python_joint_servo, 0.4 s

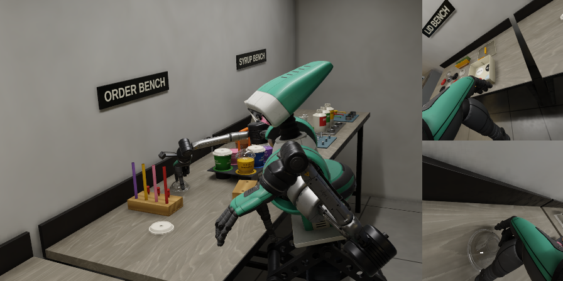R joints 85 70 -79 94 -133 85 -88, 561 -474 24, 0 0 -100, 41 -91 0, 72, tips 15 -13 123, 15 105 124, 6 44 74, -10 40 66, -21 39 59. L joints -44 46 114 121 104 -107 -11, 196 521 261, 0 0 -100, -100 0 0, 96, tips 15 12 123, 21 -106 124, 4 -106 125, -13 -107 122, -28 -104 102. Torso joints 174. Base. Camera 133 1493 751, 13 -96 -26, -99 -12 -5
right.servo_j([1.484, 1.228, -1.385, 1.635, -2.323, 1.485, -1.534])
right.gripper.move(0.072)
right.move_thumb(0.015, -0.013, 0.123)
right.move_index(0.015, 0.105, 0.124)
right.move_middle(0.006, 0.044, 0.074)
right.move_ring(-0.010, 0.040, 0.066)
right.move_little(-0.021, 0.039, 0.059)
left.servo_j([-0.775, 0.802, 1.988, 2.108, 1.808, -1.862, -0.187])
left.gripper.move(0.096)
left.move_thumb(0.015, 0.012, 0.123)
left.move_index(0.021, -0.106, 0.124)
left.move_middle(0.004, -0.106, 0.125)
left.move_ring(-0.013, -0.107, 0.122)
left.move_little(-0.028, -0.104, 0.102)
torso.move(0.174)
base.move(0.000, 0.000, 0.000)

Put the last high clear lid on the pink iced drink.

right.servo_j([1.460, 1.219, -1.395, 1.621, -2.336, 1.456, -1.517])
right.move_middle(0.006, 0.044, 0.075)
left.servo_j([-0.776, 0.803, 1.988, 2.109, 1.808, -1.862, -0.186])
